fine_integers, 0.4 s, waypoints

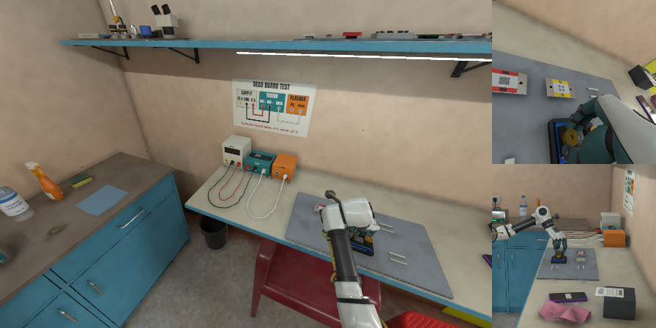R 524 -375 50, 1 1 -100, 54 -84 -1, 19, tips 15 30 124, 24 64 125, 7 64 125, -10 42 56, -22 41 51. Base. Camera 84 0 653, 82 3 -56, 4 -100 0
52363,-37496,4953,-30020,-8855,-201,1859,1473,3014,12404,2367,6364,12525,669,6382,12488,-992,4211,5629,-2171,4144,5126,0,0,0

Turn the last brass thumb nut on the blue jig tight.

52493,-37560,4943,-30925,5039,-40,399,1785,4327,12011,2247,5683,12302,642,5823,12281,-998,4267,5610,-2135,4157,5104,3,-5,3
